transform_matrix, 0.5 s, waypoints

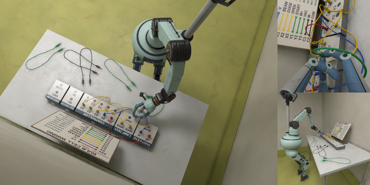R 494 -101 109, 50 -72 -48, -26 40 -88, 18, tips 0 28 99, 11 2 142, -10 3 142. Base. Camera 809 -206 1531, -31 8 -95, -9 99 11
matrix: -0.827 -0.263 0.497 0.494 -0.562 0.404 -0.721 -0.101 -0.011 -0.876 -0.482 0.109; gripper: 0.018; thumb: 0.000 0.028 0.099; index: 0.011 0.002 0.142; middle: -0.010 0.003 0.142
base: 0.000 0.000 0.000

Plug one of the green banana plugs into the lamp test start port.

matrix: -0.818 -0.286 0.500 0.500 -0.576 0.393 -0.717 -0.121 0.008 -0.874 -0.486 0.101; gripper: 0.003; index: -0.001 0.001 0.135; middle: 0.001 0.001 0.135
